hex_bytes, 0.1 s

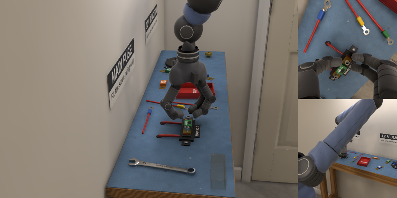R 97 520 938, 0 100 -1, 93 0 36, 22, tips 0 -24 158, 15 20 159, -15 20 159. Camera 550, -1 44 90, 100 3 0

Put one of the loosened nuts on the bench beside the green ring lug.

7FD7FD80F800800800E248008277E88007E37EA8007E37EA
